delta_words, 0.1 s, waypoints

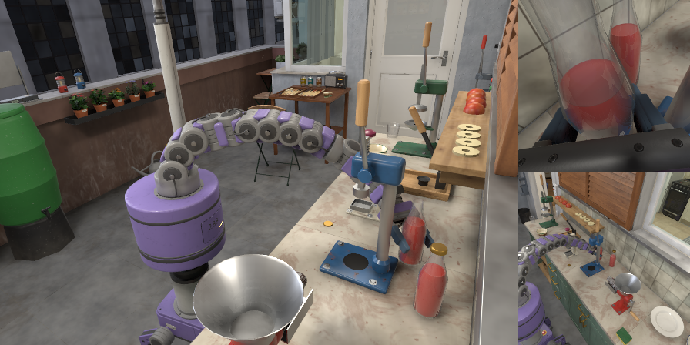R 387 592 713, 23 42 -88, -97 0 -25, 63. Base. Camera 1540, -3 44 90, 100 7 0

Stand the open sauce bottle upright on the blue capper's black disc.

R left 26 up 10 away 47 ccw 7 close 19 B500500500
